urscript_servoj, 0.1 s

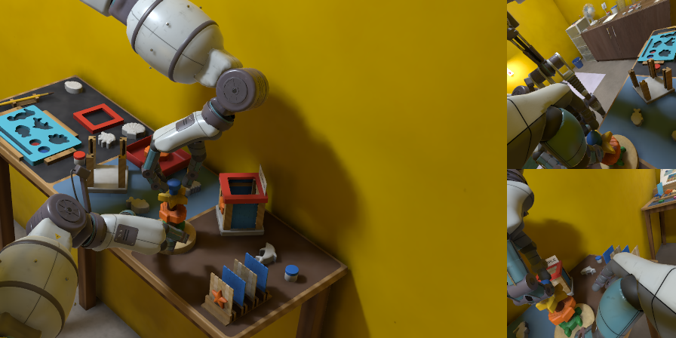R joints 29 33 -64 114 -23 -64 137, 586 22 79, 52 61 -60, 76 -65 -1, 51, tips 23 9 154, 22 107 155, 8 54 91. L joints 89 21 -103 73 111 -100 -139, 631 80 154, 0 0 -100, 98 -18 0, 28, tips 23 -32 153, 34 -82 155, 8 -80 154. Torso joints 562. Base. Camera 205 -1217 1166, 34 74 -58, 93 -35 10
servoj([0.5058, 0.5679, -1.1091, 1.9819, -0.4087, -1.1239, 2.3960]) # right
rq_move(145) # right
set_thumb([0.023, 0.009, 0.154]) # right
set_index([0.022, 0.107, 0.155]) # right
set_middle([0.008, 0.054, 0.091]) # right
servoj([1.5591, 0.3731, -1.7954, 1.2755, 1.9377, -1.7455, -2.4244]) # left
rq_move(195) # left
set_thumb([0.023, -0.032, 0.153]) # left
set_index([0.034, -0.082, 0.155]) # left
set_middle([0.008, -0.080, 0.154]) # left
set_torso([0.562])
set_base([0.000, 0.000, 0.0000])

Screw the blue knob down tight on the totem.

servoj([0.4674, 0.6593, -1.0977, 2.0868, -0.4027, -1.1374, 2.4060]) # right
rq_move(144) # right
set_thumb([0.021, 0.009, 0.154]) # right
set_middle([0.008, 0.054, 0.093]) # right
servoj([1.5817, 0.3830, -1.7975, 1.2947, 1.9610, -1.7521, -2.4080]) # left
rq_move(152) # left
set_thumb([0.022, -0.022, 0.153]) # left
set_index([0.034, -0.093, 0.155]) # left
set_middle([0.009, -0.093, 0.155]) # left
set_base([0.000, 0.000, 0.0001])
